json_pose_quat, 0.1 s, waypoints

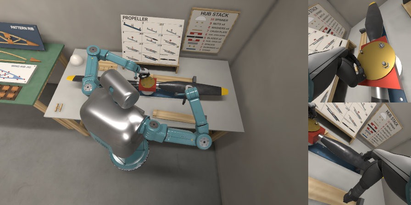R 451 -289 293, 0 0 -100, 97 26 0, 96, tips 15 -22 118, 21 115 118, 4 117 120. L 488 105 168, 1 0 -100, -87 49 -1, 0, tips 19 -35 106, 18 -57 108, 6 -44 63. Base. Camera -155 -367 1199, 42 23 -88, 55 -83 4
{"right": {"position": [0.451, -0.289, 0.293], "rotation": [0.001, -0.608, -0.794, -0.001], "gripper": 0.096, "thumb": [0.015, -0.022, 0.118], "index": [0.021, 0.115, 0.118], "middle": [0.004, 0.117, 0.120]}, "left": {"position": [0.488, 0.105, 0.168], "rotation": [0.003, -0.507, 0.862, -0.002], "gripper": 0.000, "thumb": [0.019, -0.035, 0.106], "index": [0.018, -0.057, 0.108], "middle": [0.006, -0.044, 0.063]}, "base": [0.000, 0.000, 0.000]}

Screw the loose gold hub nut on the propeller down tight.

{"right": {"rotation": [-0.002, -0.609, -0.794, -0.003], "thumb": [0.015, -0.023, 0.118]}, "left": {"rotation": [0.002, -0.535, 0.845, 0.001], "gripper": 0.004, "thumb": [0.019, -0.032, 0.106], "index": [0.018, -0.060, 0.108]}}
